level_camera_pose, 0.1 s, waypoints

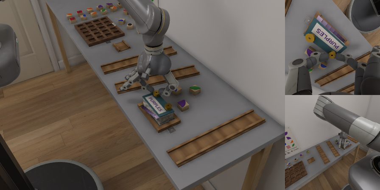R 5 652 759, 0 100 0, -92 0 40, 16, tips 0 -22 158, 30 121 160, 0 18 161, -30 127 155. Camera 723, -4 66 75, 100 7 0
R501663440500600500408500540016t500500500i500500500m500500500r500500500

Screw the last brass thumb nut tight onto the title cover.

R501663440500600500437500577002t500513492i500502499m500478486r500501500
